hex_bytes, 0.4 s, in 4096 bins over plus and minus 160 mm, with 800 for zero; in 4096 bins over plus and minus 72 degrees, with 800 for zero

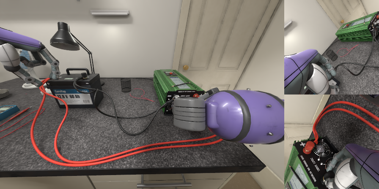R 166 232 374, -3 0 100, 46 89 2, 14, tips 15 32 124, 24 61 125, 6 61 124, -10 40 63. L -272 87 255, 0 98 20, -42 18 -89, 24, tips 15 -28 124, 24 -66 125, 6 -67 126, -10 -40 66. Base. Head 0 29. Camera 350, 0 48 88, 100 0 0

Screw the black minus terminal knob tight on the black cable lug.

7FB8028068047FED39FFF8037ED80C8008008008008008008008077DB800800800800800800C11800800800800800800800800800800800800800800800800800
